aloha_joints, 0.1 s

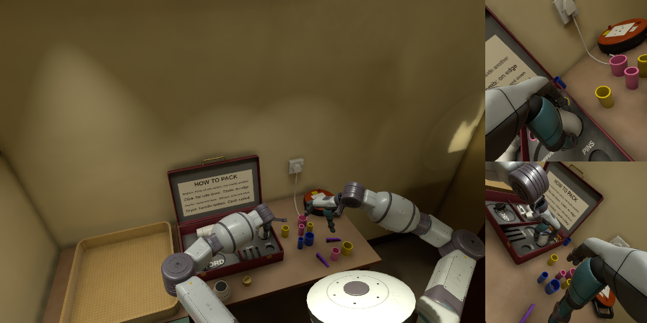R joints 120 63 -66 119 78 -75 30, 704 -227 225, 0 0 -100, 90 44 0, 119, tips 22 -14 152, 30 130 154, 6 130 155. L joints 128 31 -94 97 59 -65 59, 850 -8 87, 1 1 -100, -97 26 -1, 49, tips 22 -17 153, 30 -86 155, 5 -87 155. Torso joints 275. Base. Camera -149 355 1249, 80 -21 -57, -27 -96 -3
[2.233, 0.543, -1.637, 1.692, 1.033, -1.137, 1.024, 0.42, 0.022, -0.017, 0.153, 0.030, -0.086, 0.155, 0.005, -0.087, 0.155, 2.093, 1.105, -1.145, 2.075, 1.365, -1.314, 0.516, 1.00, 0.022, -0.014, 0.152, 0.030, 0.130, 0.154, 0.006, 0.130, 0.155, 0.275, 0.000, 0.000, 0.000]

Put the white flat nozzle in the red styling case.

[2.233, 0.533, -1.644, 1.683, 1.022, -1.144, 1.021, 0.29, 0.023, -0.029, 0.152, 0.029, -0.079, 0.153, 0.006, -0.081, 0.153, 2.093, 1.104, -1.145, 2.075, 1.364, -1.314, 0.516, 1.00, 0.022, -0.013, 0.152, 0.029, 0.130, 0.154, 0.006, 0.130, 0.154, 0.275, 0.000, 0.000, 0.000]
